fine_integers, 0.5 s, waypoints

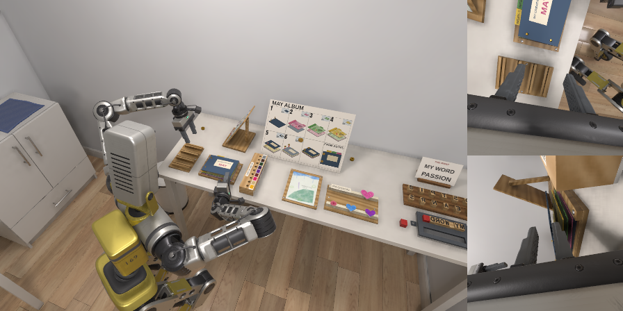R 469 31 61, 76 65 -7, 2 -13 -99, 23. L 420 235 217, 11 -21 -97, -88 -48 0, 60. Base. Camera -74 -665 1079, 46 54 -70, 75 -66 -2
46889,3117,6072,-15780,6181,-7463,2283,41953,23505,21699,25778,-15315,3142,6025,0,0,0

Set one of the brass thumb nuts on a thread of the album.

43222,-3955,15146,-15780,6170,-7470,2280,41936,23496,22207,25780,-15318,3153,6025,-1,-1,-4
